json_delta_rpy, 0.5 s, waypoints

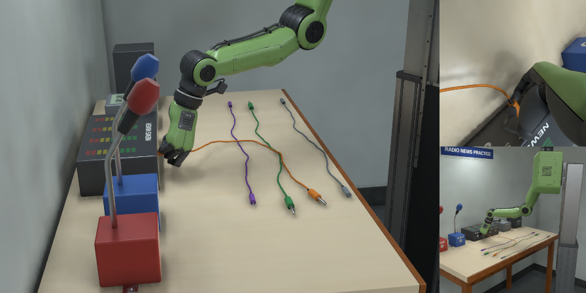R 538 -276 839, 21 -68 -70, 36 72 -59, 4, tips 18 33 107, 19 59 109, 6 45 63, -10 44 55. Base. Camera 1097 839 1361, -49 -78 -38, -84 55 -3

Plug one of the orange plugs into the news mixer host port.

{"arm": {"position": {"x": -4.6, "y": 10.4, "z": 12.3}, "rotation": {"roll": 0.5, "pitch": 0.2, "yaw": 0.0}, "grip": 0.16, "thumb": {"thumb_x": -1.1, "thumb_y": -7.5, "thumb_z": -0.3}, "index": {"index_x": -1.7, "index_y": 8.8, "index_z": -0.4}, "middle": {"middle_x": 0.0, "middle_y": -2.2, "middle_z": 7.5}, "ring": {"ring_x": 0.0, "ring_y": -1.4, "ring_z": 5.5}}, "base": {"forward": 0.1, "left": 0.0, "turn_left": 0.0}}
